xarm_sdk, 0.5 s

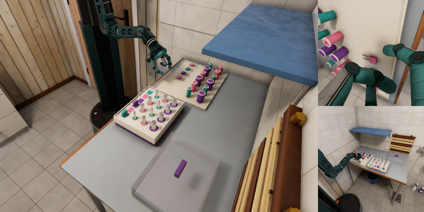R 497 207 938, 37 35 -86, -93 13 -35, 45, tips 0 30 106, 27 16 153, -27 16 152. Base. Camera 1219 -283 1468, -62 39 -68, 50 87 4
arm.set_servo_cartesian([496.8, 207.3, 937.9, -158.0, 21.6, -89.4])
arm.set_gripper_position(261)
arm.move_thumb(0.0, 29.6, 106.3)
arm.move_index(27.5, 15.9, 152.7)
arm.move_middle(-27.3, 15.8, 152.3)
base.move(0.0, 0.0, 0.0)

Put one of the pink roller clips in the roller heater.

arm.set_servo_cartesian([471.8, 282.2, 919.3, -146.3, 2.9, -65.0])
arm.set_gripper_position(260)
arm.move_thumb(0.0, 29.7, 105.5)
arm.move_index(27.5, 15.7, 152.7)
arm.move_middle(-27.2, 15.7, 152.4)
